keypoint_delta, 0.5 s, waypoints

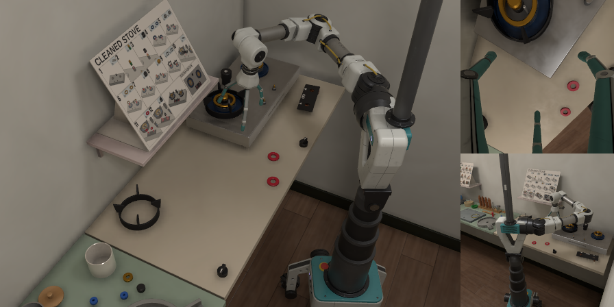R 40 1254 1501, -14 99 7, 88 16 -45, 175, tips 0 -96 200, 83 48 199, -83 48 199. Base. Camera 1434, 0 70 71, 100 0 0

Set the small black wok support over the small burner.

R466522360480472510471515513i499501500m501500500 B500500500
